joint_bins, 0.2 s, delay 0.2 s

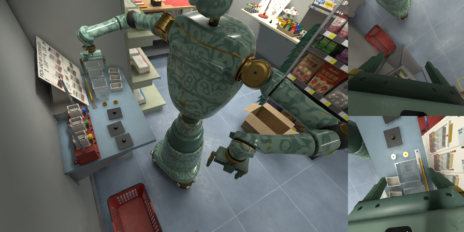R joints -35 73 32 90 120 -94 132, 313 -566 989, 10 24 -97, 91 -42 -1, 110. L joints 40 86 -52 134 107 -98 98, 295 357 1025, 0 -1 -100, -34 94 -1, 110. Torso joints 428. Base. Camera 679 347 1680, -52 -37 -77, -68 73 10

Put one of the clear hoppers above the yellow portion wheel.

143 127 104 120 124 140 119 254 128 128 128 128 128 128 128 255 128 128 128 128
